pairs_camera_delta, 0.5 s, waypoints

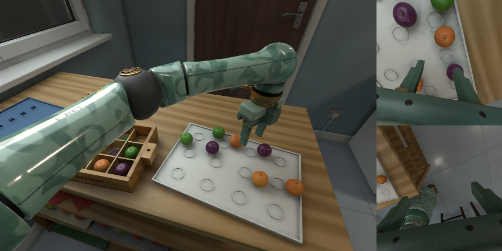R 530 33 194, 0 75 66, 90 29 -33, 110. L 181 31 521, -1 76 65, 84 -35 42, 53. Base. Head 26 41. Camera 455, 0 -75 -66

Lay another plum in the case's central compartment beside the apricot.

R: position x=+0 y=+0 z=+0 rotation rx=+0.0 ry=+0.0 rz=+0.0 | L: position x=+54 y=+10 z=+12 rotation rx=+0.5 ry=+0.6 rz=-0.7 | base forward=+0 left=+0 turn_left=+0.0
